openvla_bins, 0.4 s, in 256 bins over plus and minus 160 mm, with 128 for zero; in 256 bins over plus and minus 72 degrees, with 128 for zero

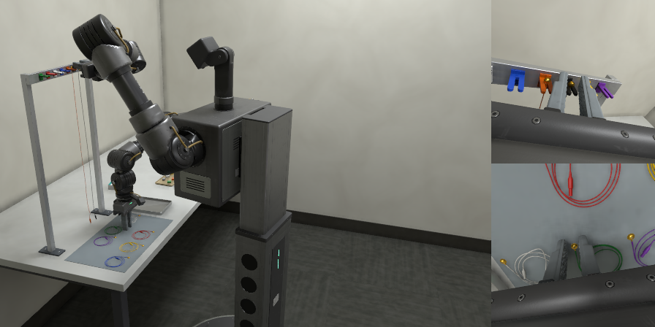R -482 254 1853, -2 93 36, -28 34 -90, 18. L -593 -355 1624, -81 -23 53, 58 -40 71, 18. Base. Camera 1659, 2 -93 -37

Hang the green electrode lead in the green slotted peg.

128 128 128 128 128 128 31 128 128 128 128 128 128 41 128 128 128
